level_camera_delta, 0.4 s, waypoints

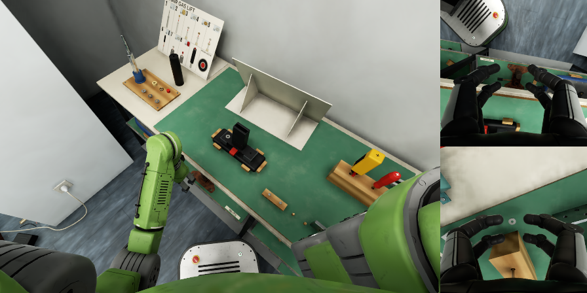R 611 741 147, -1 100 0, -88 -1 -48, 30, tips 18 -23 130, 18 23 130, -18 23 130, -18 -23 131. L -152 731 276, 0 100 0, -85 0 53, 46, tips 18 31 147, 18 -31 147, -18 -31 147, -18 31 146. Base. Camera 813, 0 86 50, 100 0 0

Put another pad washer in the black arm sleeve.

R501564507501500499500i500500500m500499500r500500500 L500500500500500500501t500500500i500499500m500499500r500501500 B500500500
